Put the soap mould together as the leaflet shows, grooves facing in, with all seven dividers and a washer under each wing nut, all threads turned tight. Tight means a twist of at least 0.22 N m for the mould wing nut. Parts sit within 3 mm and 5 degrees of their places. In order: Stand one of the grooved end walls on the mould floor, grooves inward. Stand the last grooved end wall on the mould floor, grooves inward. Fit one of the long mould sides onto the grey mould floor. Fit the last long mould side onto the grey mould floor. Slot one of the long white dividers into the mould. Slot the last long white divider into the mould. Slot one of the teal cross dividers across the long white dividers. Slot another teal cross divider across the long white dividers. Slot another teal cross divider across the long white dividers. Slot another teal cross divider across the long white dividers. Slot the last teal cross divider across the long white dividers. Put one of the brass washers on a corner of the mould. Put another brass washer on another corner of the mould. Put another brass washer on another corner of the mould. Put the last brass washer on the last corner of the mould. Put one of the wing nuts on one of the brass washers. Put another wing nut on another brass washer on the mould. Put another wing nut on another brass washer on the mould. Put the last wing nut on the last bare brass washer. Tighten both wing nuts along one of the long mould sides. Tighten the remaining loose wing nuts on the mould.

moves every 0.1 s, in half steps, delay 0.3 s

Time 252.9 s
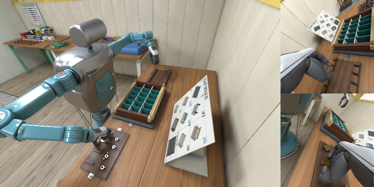C538 R441664350500600499570500571018t517524607i517570608m506544574e358597333 L524624502500600500446500584018t515470624i521437626m504437625e472592579

Rt500502500i500495500
Ri500495500
Rt500502500i500495500
Rt500503500i500495500
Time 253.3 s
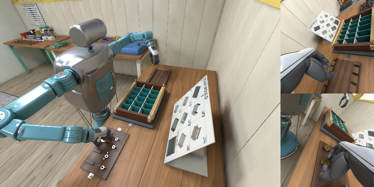C538 R441664350500600499570500571010t517529607i518563608m506544574e358597333 L524624502500600500446500584018t515470624i521437626m504437625e472592579

Rt500500499i500499499
R500500500501500502500t501502498i501497498m500500498
Rt501503498i501497497m500500497
R500490500t501504498i501496498m500500497
R500476500t500503499m500500497
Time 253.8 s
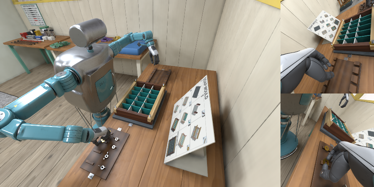C538 R441664350500600500570500571008t517529606i518561608m506544574e358597333 L524624502500600500446500584018t515470624i521437626m504437625e472592579

R500456500m500500497
R500442500m500500497
R502432499
R507430502t499502498m500500497
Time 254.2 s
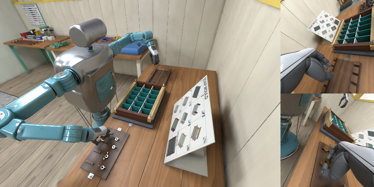C538 R441660350500600500570500571007t518530607i518561608m506544570e357596333 L524624502500600500446500584018t515470624i521437626m504437625e472592579

R525432510
R549438518
R580460530500498500500m500501498
R601482537
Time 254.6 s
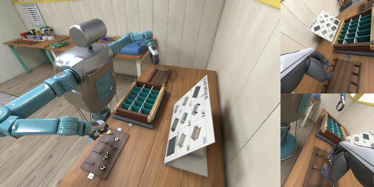C538 R442646350500600500570500571007t518531607i518561608m506544567e358596333 L524624502500600500446500584018t515470624i521437626m504437625e472592579

R612496543
R615500544502498499500e623476475
R617500544e628476488
R616500542
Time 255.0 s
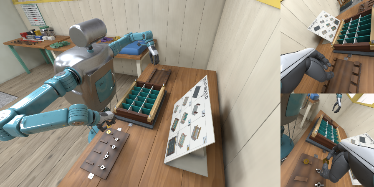C538 R460639356499600499569501572007t518531607i518561608m506545565e378593325 L524624502500600500446500584018t515470624i521437626m504437625e472592579

R617502544499498498500
R614502543
R609500540
R597502536e597492532
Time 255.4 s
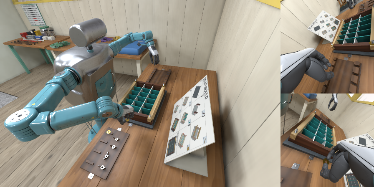C538 R483639366499600500569501573007t518531607i518561608m506545565e405589325 L524624502500600500446500584018t515470624i521437626m504437625e472592579

R572508526e570496527
R544514515e543504518
R519512506e518504508
R506506500
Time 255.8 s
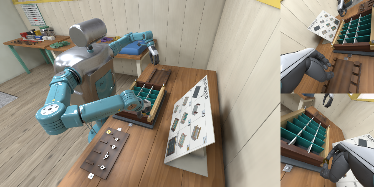C538 R505639374499600500568501574007t518531607i518561608m506545565e425588331 L524624502500600500446500584018t515470624i521437626m504437625e472593579

hold
hold
hold
R500506500499498498500
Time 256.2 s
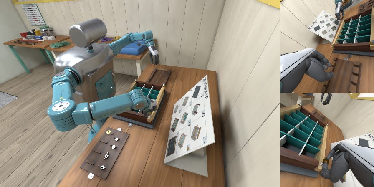C538 R509641375500600500568500573007t518531607i518561608m506545565e427588332 L524624502500600500446500584018t515470624i521437626m504437625e472592579

R500512500
R500514500
R500512500
R500508500
hold
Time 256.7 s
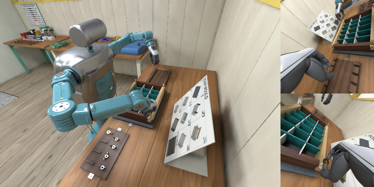C538 R509643375501600500567500574007t518531607i518561608m506545565e427589332 L524624502500600500446500584018t515470624i521437626m504437625e472592579

hold
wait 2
R500506500
R500514500
R500518500
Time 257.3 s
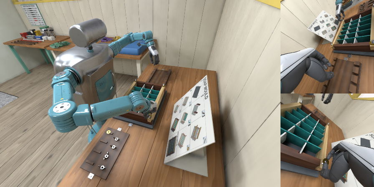C538 R509644375500600500567500574007t518531607i518561608m506545565e427590332 L524624502500600500446500584018t515470624i521437626m504437625e472592579

R500516500
R500510500
hold
hold
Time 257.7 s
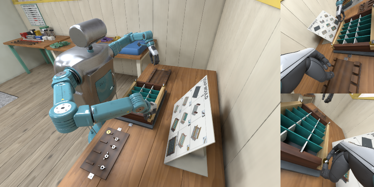C538 R509647375501600500567500574007t518531607i518561608m506545565e428591332 L524624502500600500446500584018t515470624i521437626m504437625e472592579

hold
Rt499501499i500497499
R500498500t499500500i500499500
Rt500499500i500501500
Rt500498500i500502500
Rt500497500i500503500
Rt500496500i500504500
